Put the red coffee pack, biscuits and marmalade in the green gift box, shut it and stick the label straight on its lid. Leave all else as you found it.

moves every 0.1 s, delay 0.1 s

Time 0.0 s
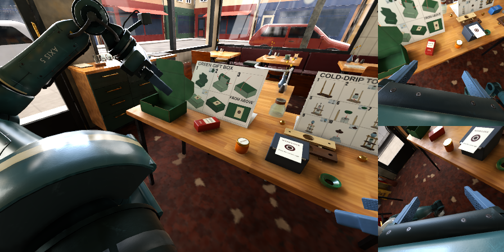C534 R574571288456566561590528534110e607580195 L482538365559573534534516407110e399541313 E552534

hold
E491503
E467511
E433521
E400532
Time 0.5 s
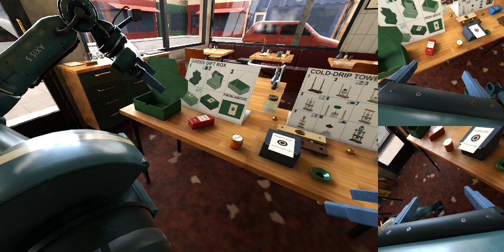C536 R567570296449566555585528544110e611580208 L467537363555573540544516411110e390540301 E545536

E377539
E367542
E373540
E394534
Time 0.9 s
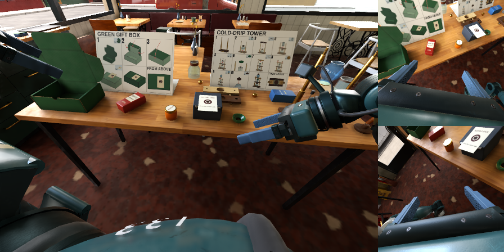C546 R524567323428566522551528581110e606577269 L404534329527573563583516446110e369537237 E514545

E428523
hold
hold
hold
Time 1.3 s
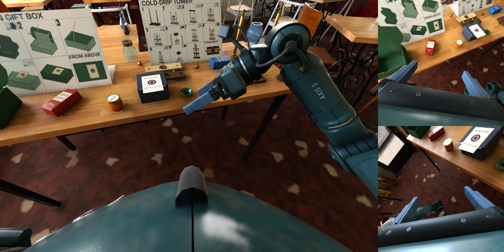C551 R501565327425566504529528591110e594575295 L383532303511573567594516468110e372535205 E500550

hold
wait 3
R500498500 L500499500
R500495500e500495500 L500495500e500495500
R500489500e500489500 L500489500e500488500
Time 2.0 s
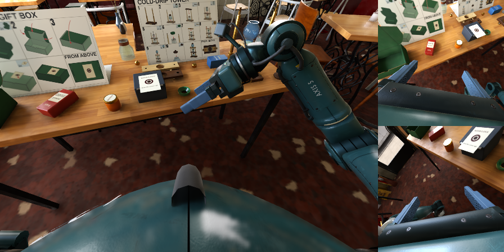C551 R500565327425566503529528591110e594574296 L383532303510573568594516469110e372535205 E500550

R500484500e500483499 L500483500e500483500
R500479500e500479500 L500479500e500479500
R500475500e500476501 L500475500e499477502
R500473500e499475503 L500473500e499477503
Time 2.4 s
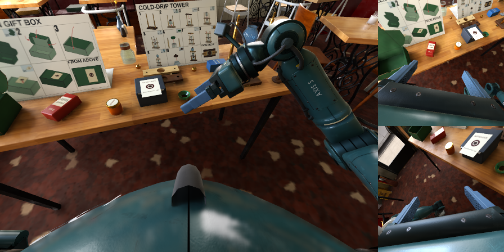C551 R500565327425566503529528591110e594573296 L383532303510573567594516469110e372534205 E500550

R500477500e499478501 L500476500e499479501
R500479500e500479500 L500479500e500479500
R500478500e500479500 L500479500e500479500
R500480500e500479500 L500480500e500479500
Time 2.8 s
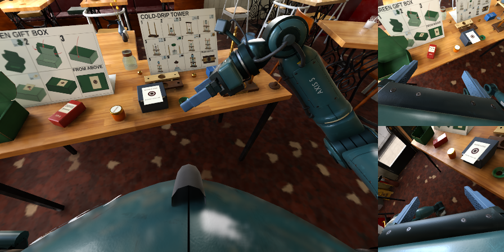C551 R500564327425566503529528591110e593573296 L382530303510573568594516469110e372534206 E500550

R500480500e500480500 L500480500e500479500
R500481500e500480500 L500480500e500479500
R500479500e500480500 L500479500e500480500
R500480500e500480499 L500480500e500480500
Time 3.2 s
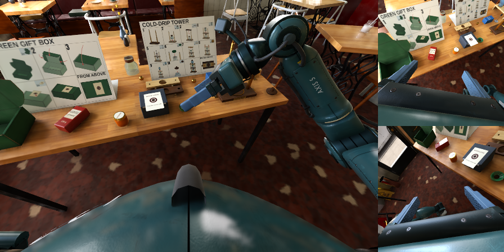C551 R500564327425566503529528591110e593573296 L382530303510573567594516469110e372534206 E500550

R500478500e500478500 L500478500e500478500
R500479500e500478500 L500479500e500478500
R500478500e500478500 L500478500e500478500
R500478500e500478500 L500478500e500478500
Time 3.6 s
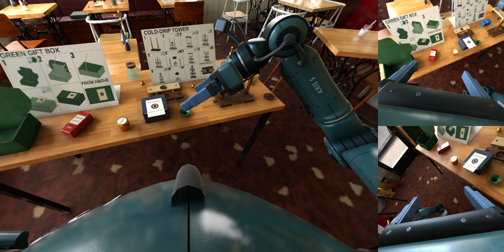C551 R500564327425566503529528591110e593573296 L382530303510573567594516469110e371534206 E500550

R500479500e500479500 L500479500e500478499
R500480500e500480500 L500480500e500479499
R500481500e500480499 L500481500e500480500
R500482500e501480498 L500482500e501480498
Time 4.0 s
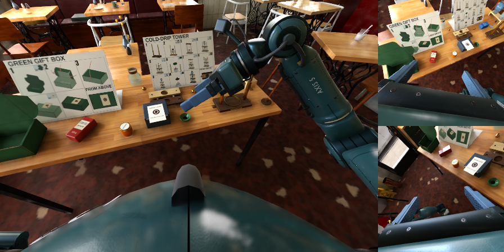C551 R500564327425566503529528591110e593573296 L382530303510573567594516469110e372534206 E500550

R500485500e501483497 L500485500e502480496
R500491500e501489498 L500490500e501487497
R500496500
hold
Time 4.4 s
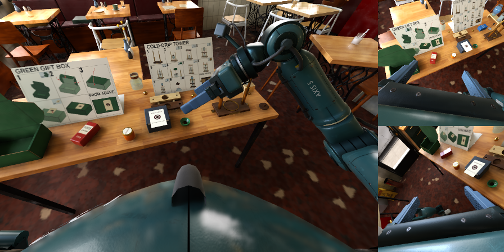C551 R500566327425566503529528591110e594575295 L382532303510573568594516469110e372535205 E500550

hold
hold
hold
hold
B502502495
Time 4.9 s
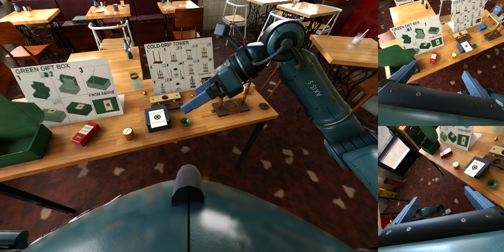C551 R500565327425566503529528591110e594575295 L382532303510573568594516469110e372535205 E500550

B506505486
B511509475
B515512465
B519516456
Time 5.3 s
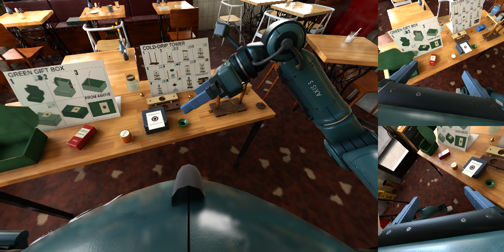C551 R500565327425566503529528591110e594575295 L382532303510573568594516469110e371535208 E500550

B523519447
B527521440
B530522433
B532524428
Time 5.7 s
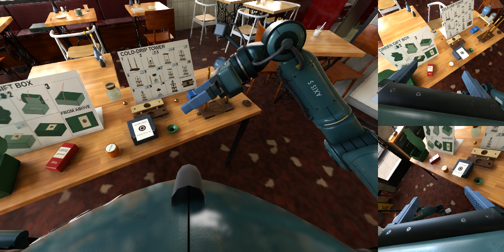C551 R500565327425566503529528591110e594575295 L383532303510573568594516469110e370535210 E500550

B534526423
B535527420
B536527419
B536527419
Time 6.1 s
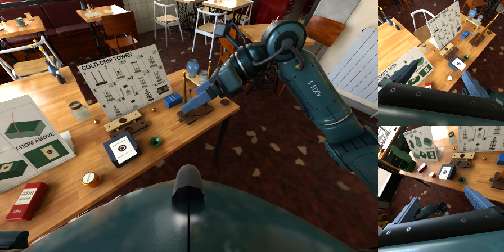C551 R500565327425566503529528591110e595575294 L383532303510573567594516469110e370535211 E500550

B536526420
B534525422
B532525426
B530524431
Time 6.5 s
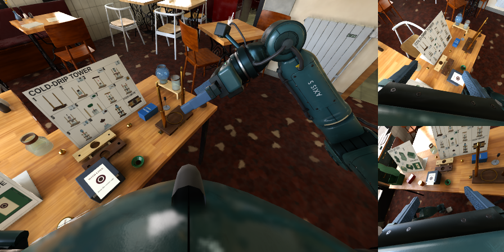C551 R500565327425566503529528591110e594575294 L383532303510573567594516469110e370535210 E500550

B528521438
B524519445
B520516453
B516513462
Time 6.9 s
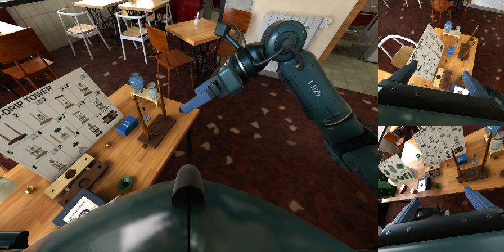C551 R500565327425566503529529591110e594575294 L383532303510573567594516469110e371535208 E500550

B512510472
B508507482
hold
hold
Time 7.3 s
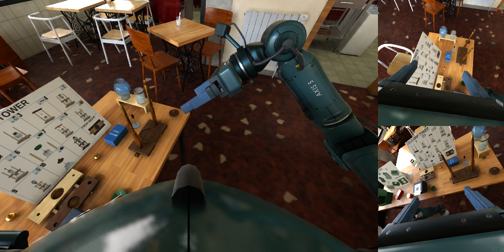C551 R500565327425566503529528591110e594575295 L383532303510573567594516469110e372535205 E500550

hold
hold
hold
hold
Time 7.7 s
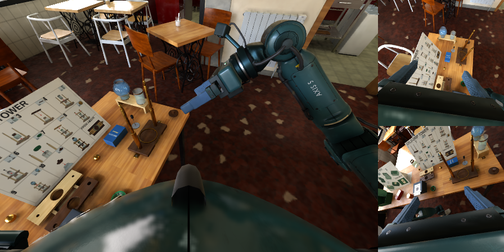C551 R500565327425566503529528591110e594575295 L382532303510573568594516469110e372535205 E500550

L500500501
L500500505500500501500
L499500511499501503500
L498501517499502504500
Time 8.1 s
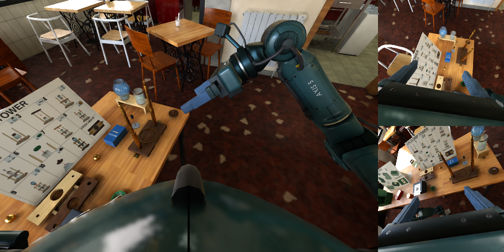C551 R500565327425566503529528591110e594575296 L382532304510573567593517469110e371535207 E500550

L499502522499502505500
L500503528499503505500
L501506534498503506500e490495534
L503509540499504506500e491497538
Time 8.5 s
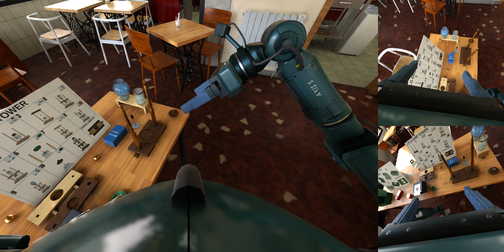C551 R500565327425566503529528591110e594575296 L382533315507575566591523464110e367533219 E500550

L505513544499504506500e493500542
L507519547499504505500e494507546
L510525548499504504500
L513531549499504502500
